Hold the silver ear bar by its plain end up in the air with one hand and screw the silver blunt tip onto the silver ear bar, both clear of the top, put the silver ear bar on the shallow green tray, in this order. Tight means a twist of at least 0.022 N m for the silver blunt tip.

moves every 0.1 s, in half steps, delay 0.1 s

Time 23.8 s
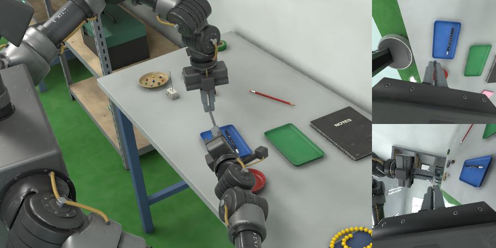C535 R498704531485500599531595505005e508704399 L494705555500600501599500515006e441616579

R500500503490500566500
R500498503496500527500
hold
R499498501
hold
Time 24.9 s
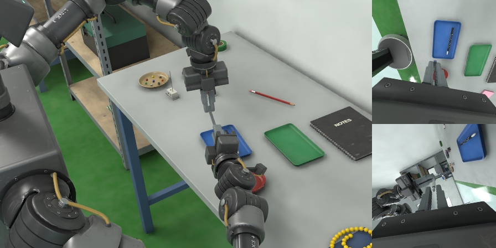C535 R498704531485500599481598497013e506708399 L494705555500600501599500514006e441616579

hold
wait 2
R499500501506500466500
R499500501511500429500
R500500503515500400500
R500500503517500384500e520470503
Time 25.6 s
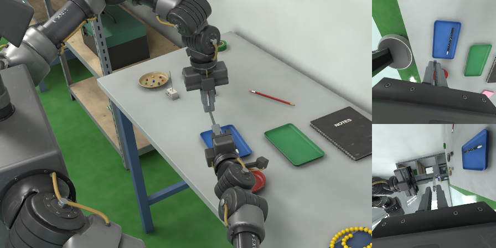C535 R498704531485500599511599502013e506706399 L494705555500600501599500514006e441616579

R499500501518500374500
R499500501519500370500e521464504
R499502501521500371500
R500500503521500371500e520466508
R499500501519502373500
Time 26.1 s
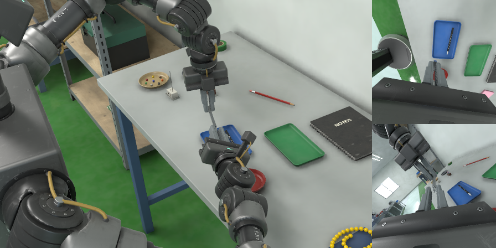C535 R498705532485499599592536514013e511699400 L494705555500600501599500514006e441616579

R500498500519502370500
R500500500519500373500e517466508
R500500500521500371500
R500500500521500371500
R499500501518502371500e514466511
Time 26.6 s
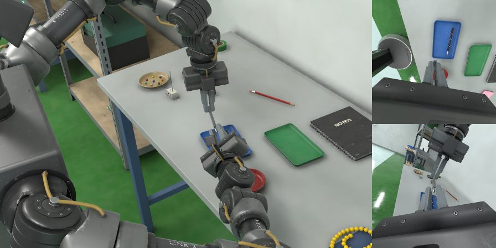C535 R498705532485499599572432510013e515691402 L494705555500600501599500514006e441616579

R500498500519502370500
R497498500519500373500e513464516
R500500500519500373500
R500500500519500373500e510466518
R500502500519502373500
